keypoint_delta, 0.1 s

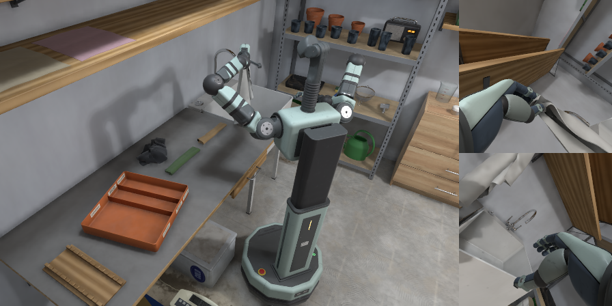R 460 973 1740, -35 82 45, -51 -57 65, 66, tips 13 0 104, 18 79 105, 4 79 105, -10 79 102. L 112 669 1720, 4 63 78, -4 78 -63, 0, tips 14 -39 102, 19 -49 106, 4 -50 104, -10 -39 100. Base. Camera 2039, 2 62 78, 100 -3 0

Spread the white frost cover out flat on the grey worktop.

R500500500498497503503502497t500500500i500499500m500500500r500500500 L501500500499499499499499499t504473483i497524488m500509496r500500500 B498485533
